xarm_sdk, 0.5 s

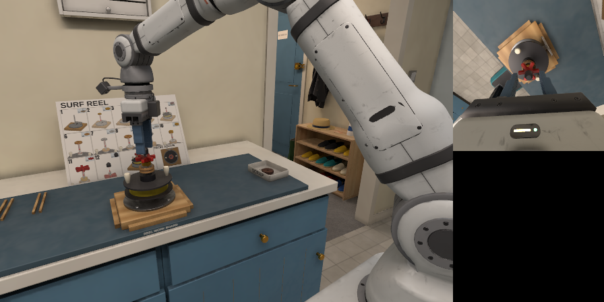R 606 243 186, 0 0 -100, 82 -57 0, 45. Camera -42 404 381, 80 -50 -31, -53 -85 -1
arm.set_servo_cartesian([606.2, 243.0, 186.3, 179.8, 0.0, 55.2])
arm.set_gripper_position(349)

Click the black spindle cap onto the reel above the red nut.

arm.set_servo_cartesian([561.3, 223.0, 248.7, 179.8, 0.0, 55.2])
arm.set_gripper_position(615)
